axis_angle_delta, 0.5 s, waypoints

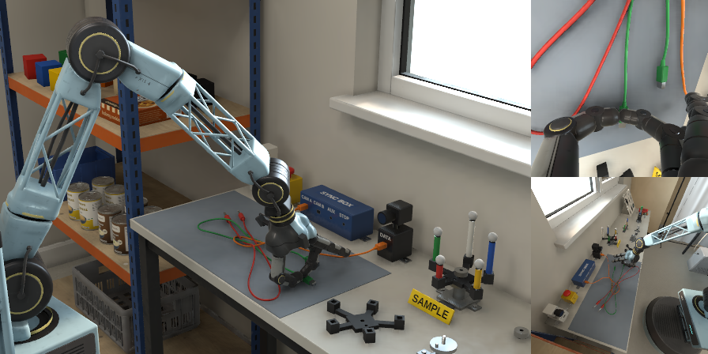R 636 -270 757, 33 -4 -94, 93 -12 34, 0, tips 0 -11 157, 30 111 168, 0 8 160, -30 116 164. Camera -642 -1431 1688, 66 66 -37, 71 -71 0

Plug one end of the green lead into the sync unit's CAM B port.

position: 1.1 -0.1 -0.6; rotation: 0.12 0.78 0.62 5.8; gripper: 1.1; thumb: 0.0 -0.6 0.1; index: 0.0 1.3 -1.0; middle: 0.0 0.9 0.1; ring: 0.0 0.8 -0.8
